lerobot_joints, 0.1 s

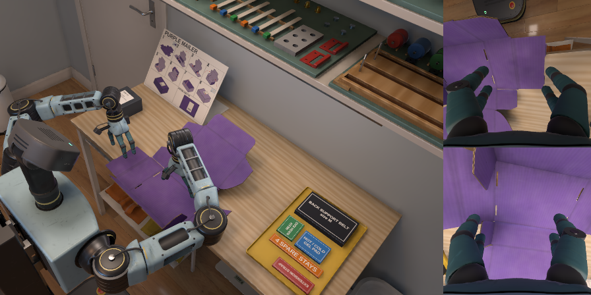R joints 88 21 -81 90 -92 99 149, 475 -41 916, 0 -1 -100, -16 99 -1, 112, tips 19 -66 131, 19 66 131, -19 66 131, -19 -66 131. L joints 66 66 -59 111 -87 95 125, 438 256 896, -2 -20 -98, 14 97 -20, 90, tips 18 53 131, 19 -53 132, -19 -53 131, -19 53 131. Torso joints 611. Base. Camera -108 -674 2031, 54 43 -73, 69 -72 8
{"right_j1.pos": 87.8, "right_j2.pos": 21.3, "right_j3.pos": -80.6, "right_j4.pos": 90.2, "right_j5.pos": -92.5, "right_j6.pos": 99.2, "right_j7.pos": 149.4, "right_grip.pos": 100, "right_thumb_x.pos": 19.0, "right_thumb_y.pos": -66.4, "right_thumb_z.pos": 130.9, "right_index_x.pos": 18.6, "right_index_y.pos": 66.0, "right_index_z.pos": 130.9, "right_middle_x.pos": -18.6, "right_middle_y.pos": 65.9, "right_middle_z.pos": 130.8, "right_ring_x.pos": -18.6, "right_ring_y.pos": -65.9, "right_ring_z.pos": 131.0, "left_j1.pos": 66.0, "left_j2.pos": 65.6, "left_j3.pos": -59.3, "left_j4.pos": 110.6, "left_j5.pos": -86.9, "left_j6.pos": 94.7, "left_j7.pos": 124.9, "left_grip.pos": 80, "left_thumb_x.pos": 18.5, "left_thumb_y.pos": 53.1, "left_thumb_z.pos": 131.3, "left_index_x.pos": 18.6, "left_index_y.pos": -53.0, "left_index_z.pos": 131.5, "left_middle_x.pos": -18.6, "left_middle_y.pos": -52.7, "left_middle_z.pos": 131.4, "left_ring_x.pos": -18.6, "left_ring_y.pos": 52.6, "left_ring_z.pos": 131.2, "t1.pos": 610.6, "forward.pos": 0.0, "left.pos": 0.0, "turn_left.pos": 0.0}

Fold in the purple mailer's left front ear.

{"right_j1.pos": 80.6, "right_j2.pos": 19.2, "right_j3.pos": -85.8, "right_j4.pos": 88.0, "right_j5.pos": -99.0, "right_j6.pos": 90.7, "right_j7.pos": 149.3, "right_grip.pos": 100, "right_thumb_x.pos": 19.1, "right_thumb_y.pos": -66.4, "right_thumb_z.pos": 131.0, "right_index_x.pos": 18.6, "right_index_y.pos": 65.9, "right_index_z.pos": 131.0, "right_middle_x.pos": -18.6, "right_middle_y.pos": 65.8, "right_middle_z.pos": 130.7, "right_ring_x.pos": -18.6, "right_ring_y.pos": -65.9, "right_ring_z.pos": 131.0, "left_j1.pos": 63.0, "left_j2.pos": 72.2, "left_j3.pos": -58.7, "left_j4.pos": 110.9, "left_j5.pos": -84.9, "left_j6.pos": 92.6, "left_j7.pos": 116.4, "left_grip.pos": 81, "left_thumb_x.pos": 18.5, "left_thumb_y.pos": 53.6, "left_thumb_z.pos": 131.8, "left_index_x.pos": 18.6, "left_index_y.pos": -53.4, "left_index_z.pos": 131.4, "left_middle_x.pos": -18.6, "left_middle_y.pos": -53.2, "left_middle_z.pos": 131.3, "left_ring_x.pos": -18.6, "left_ring_y.pos": 52.6, "left_ring_z.pos": 131.3, "t1.pos": 610.7, "forward.pos": 0.1, "left.pos": 0.1, "turn_left.pos": 0.0}
